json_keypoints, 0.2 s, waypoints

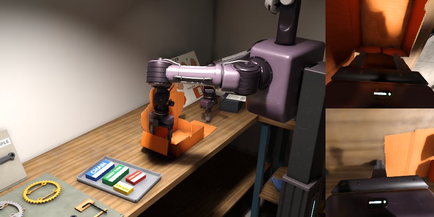R 540 -202 880, 0 0 -100, -14 99 0, 0. L 492 211 932, 1 0 -100, -99 -14 -1, 84. Base. Camera -602 1311 1770, 64 -65 -41, -71 -70 1
{"right": {"points": [540.4, -202.0, 1000.1, 541.3, -212.0, 880.2, 538.6, -192.2, 880.1]}, "left": {"points": [490.8, 210.6, 1052.0, 440.8, 203.8, 931.3, 543.7, 218.2, 932.6]}, "base": [0.0, 0.0, 0.000]}

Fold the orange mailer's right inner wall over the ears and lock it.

{"right": {"points": [541.8, -200.3, 982.4, 542.9, -210.8, 862.5, 540.1, -190.9, 862.4]}, "left": {"points": [490.6, 211.0, 1038.1, 438.5, 203.8, 918.1, 542.7, 218.0, 918.1]}, "base": [-0.1, 0.1, 0.001]}
